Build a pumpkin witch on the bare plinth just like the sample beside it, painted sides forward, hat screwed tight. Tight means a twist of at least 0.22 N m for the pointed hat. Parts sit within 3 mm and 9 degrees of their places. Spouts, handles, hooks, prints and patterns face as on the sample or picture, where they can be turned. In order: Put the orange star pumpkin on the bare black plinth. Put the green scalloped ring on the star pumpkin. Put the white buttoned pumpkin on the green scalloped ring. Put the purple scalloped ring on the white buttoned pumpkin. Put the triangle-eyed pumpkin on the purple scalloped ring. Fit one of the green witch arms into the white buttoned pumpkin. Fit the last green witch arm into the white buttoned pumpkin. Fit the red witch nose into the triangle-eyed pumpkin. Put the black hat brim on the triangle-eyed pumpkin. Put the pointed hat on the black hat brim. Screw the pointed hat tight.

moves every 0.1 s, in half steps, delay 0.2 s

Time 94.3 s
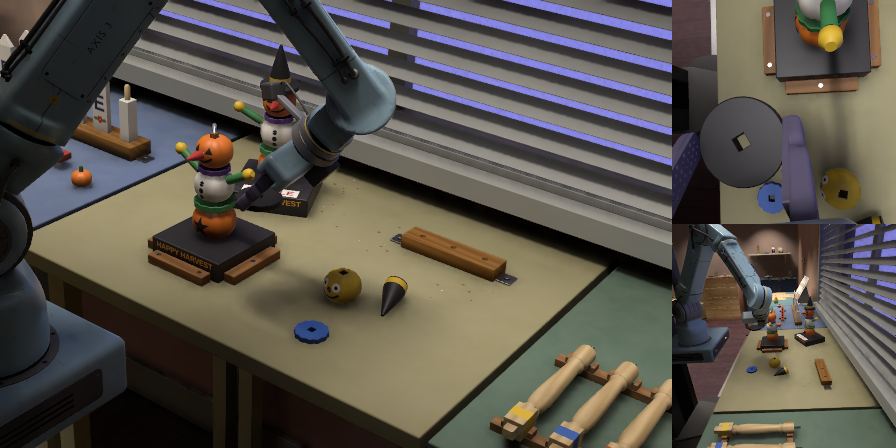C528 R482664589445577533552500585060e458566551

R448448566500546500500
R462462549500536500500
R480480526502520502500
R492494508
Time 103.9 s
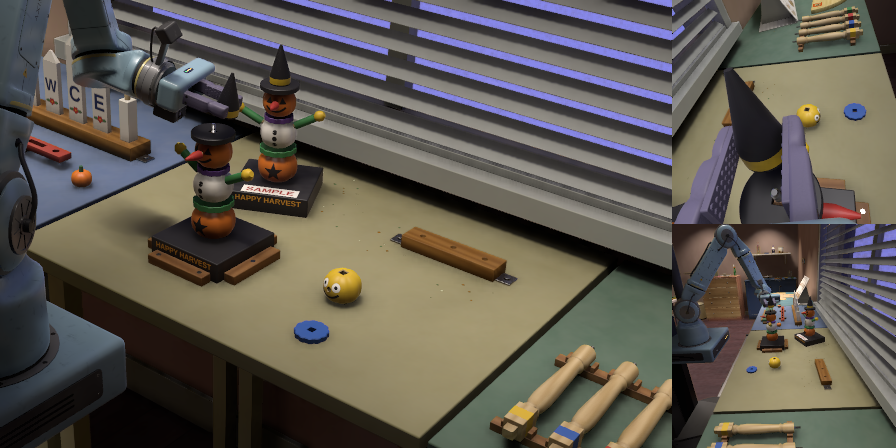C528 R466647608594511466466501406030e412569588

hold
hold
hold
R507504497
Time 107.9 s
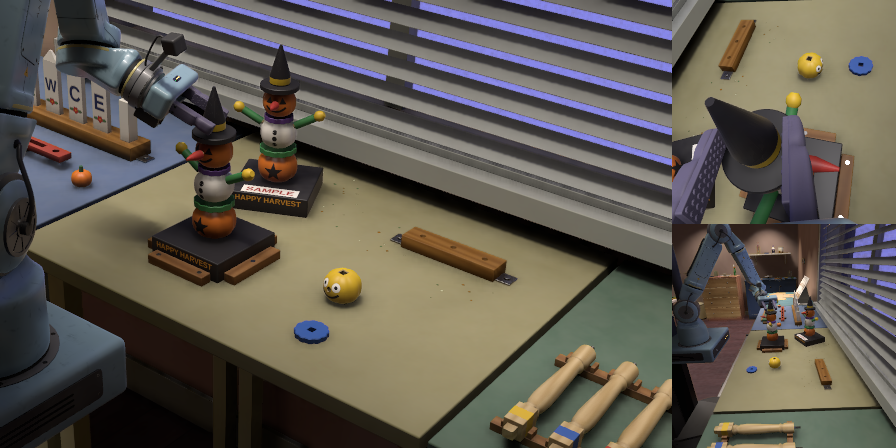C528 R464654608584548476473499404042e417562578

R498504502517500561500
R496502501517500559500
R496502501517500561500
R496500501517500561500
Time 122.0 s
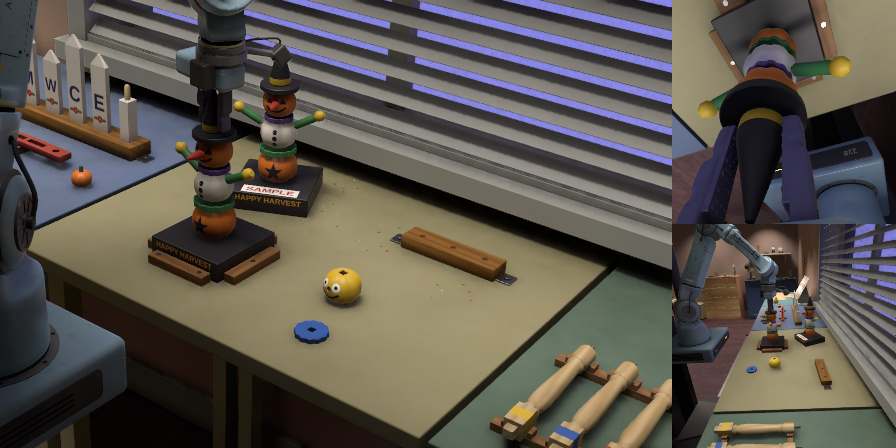C528 R467655610500600499570499428030e414558569

hold
hold
R500500502
hold
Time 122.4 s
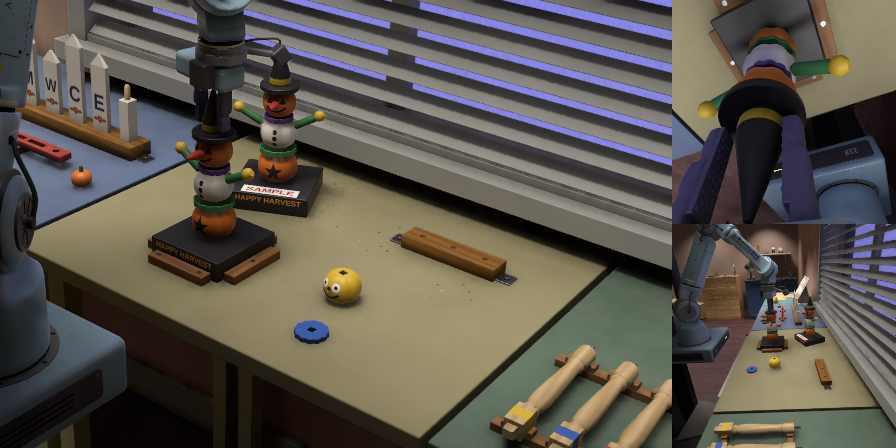C528 R467655610500600499569499428040e413557569

R502502498
R505502497500498500500
R506500501500464500500
R508500510500418500500
R509500514500394500500
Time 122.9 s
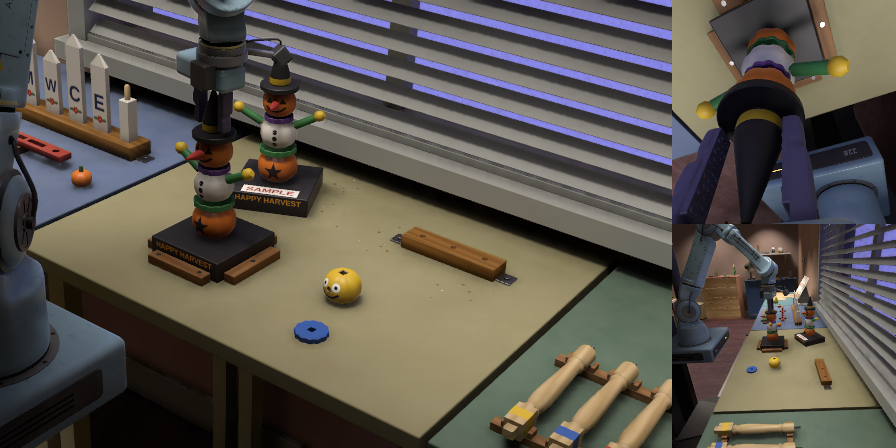C528 R467656610500600499570499428040e414558569

R506500518500386502500
R502498519500384500500
R498500518500384500500
R492500517500382500500
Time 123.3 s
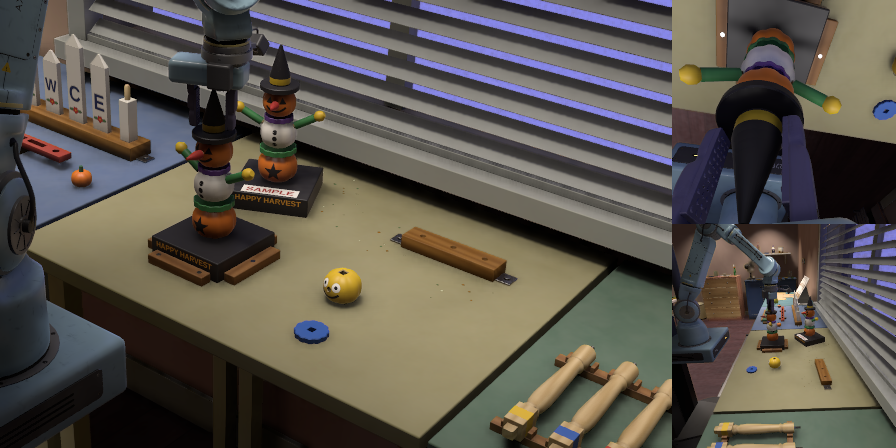C528 R469656613500600499600500491040e419558568

R490500516500382500500
R487500513500382500500
R483500511500386502500
R480500506500384502500
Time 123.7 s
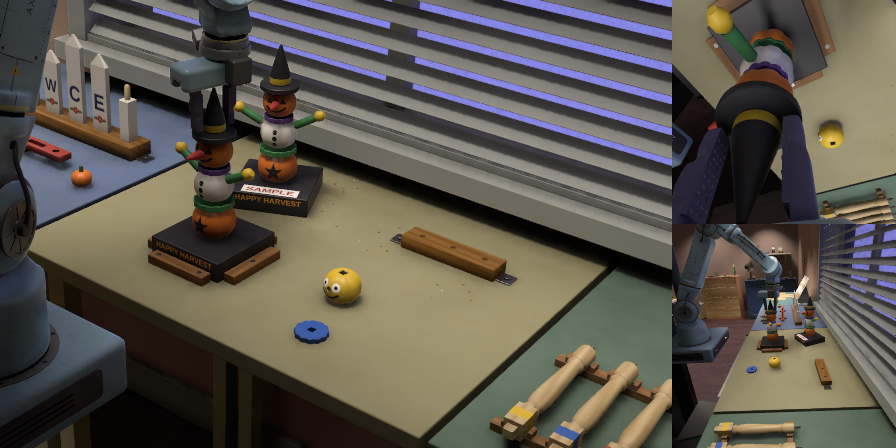C528 R467656616501600499570500571040e423557566

R481500502500384500500
R482500498502384500500
R483500494500386500500
R484500490500390500500
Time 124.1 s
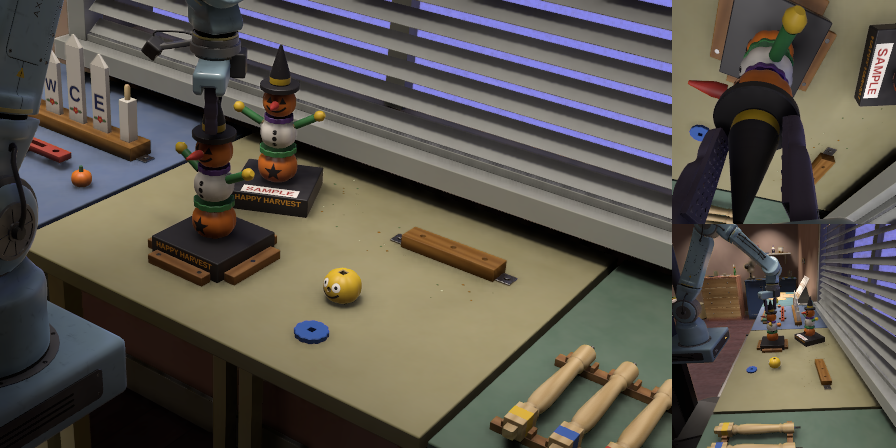C528 R464656618500600499491501600040e425557564

R485500486500390500500
R491500484500390500500
R493500484500392500500
R495500485500394500500
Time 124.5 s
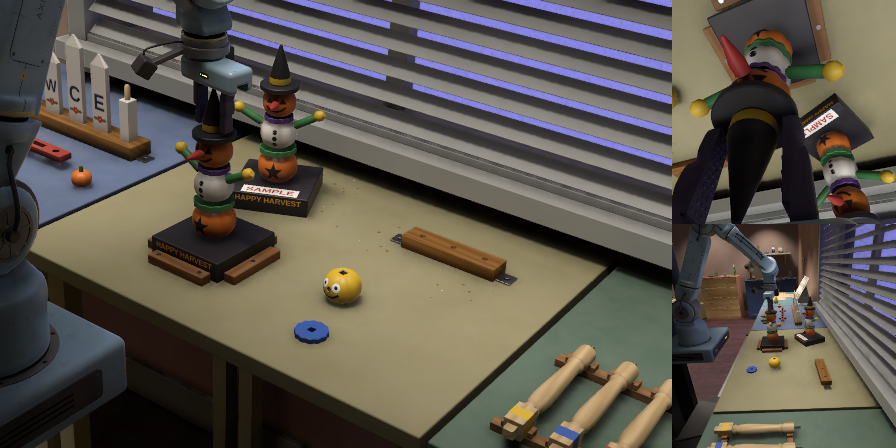C528 R460656616500600499420501560040e427556560

R500500484500396500500
R504500482500400500500
R508500483500400500500
R509498486500398500500
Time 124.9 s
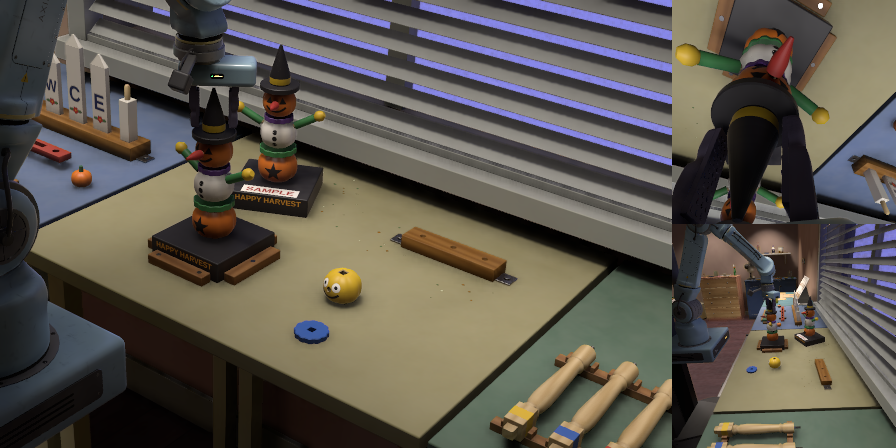C528 R459656613501600499401500485040e429555555

R511500488500398502500
R512500491500398502500
R516500493502400500500
R517500496502400500500
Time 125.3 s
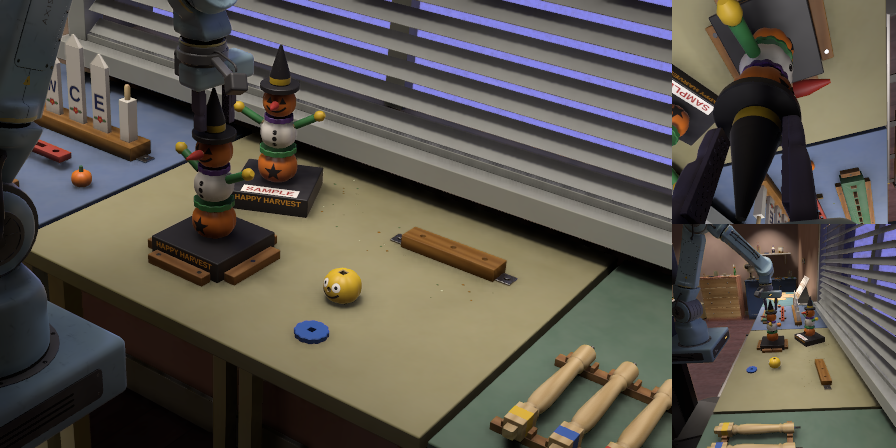C528 R461655609500600499439500421040e432555552

R517500498500398500500
R516500504500398500500
R515500505500400500497
R509500506500434500500
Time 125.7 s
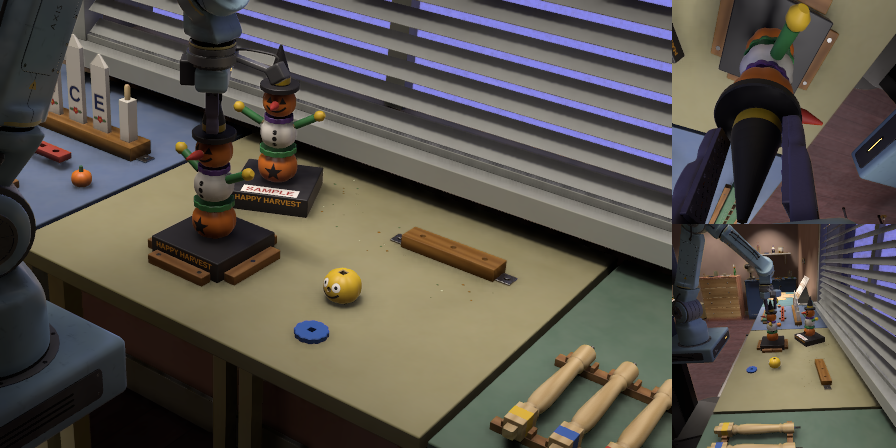C528 R465655608500600500510500400040e436555550

R501502506500474500460
R497500505
hold
hold
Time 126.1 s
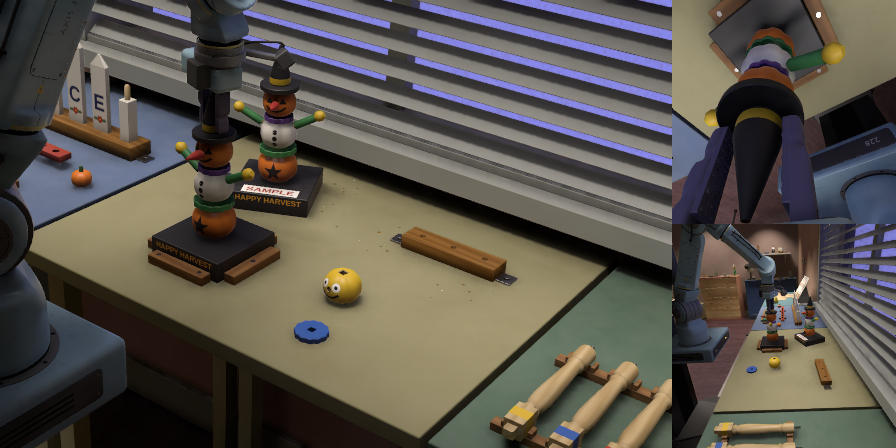C528 R466655610501600500556500417031e440556549

hold
hold
R494500499500544500500
R488500497500588500500
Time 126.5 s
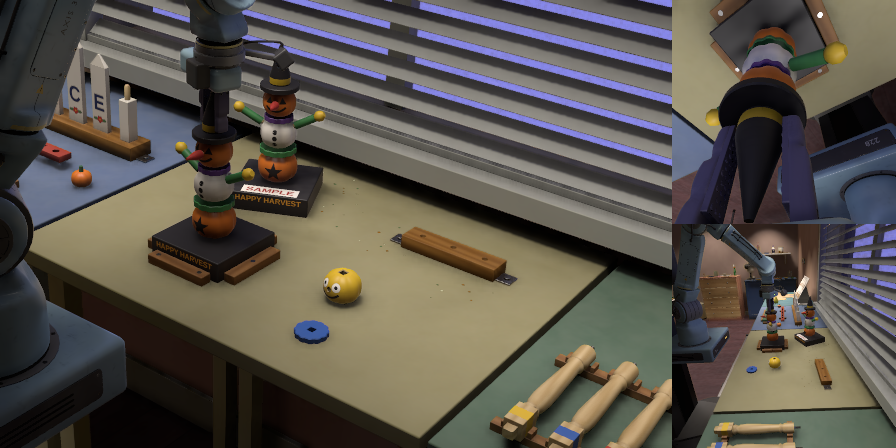C528 R466655610501600500556500417030e440557549

R486500499500606500500
R485500501500606500500
R485500503500606500500
R487500505500602500500
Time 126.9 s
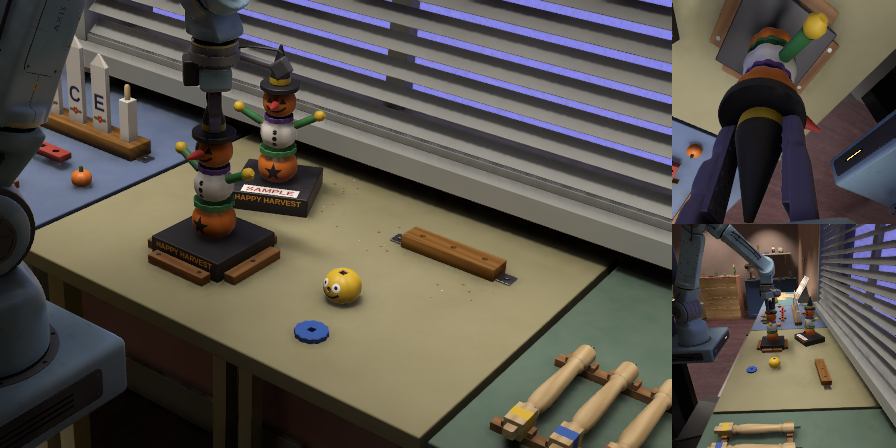C528 R464655609501600500508499400030e436555550

R488500508500600500500
R490500510500602500500
R491500512500602500500
R493500515500604500500
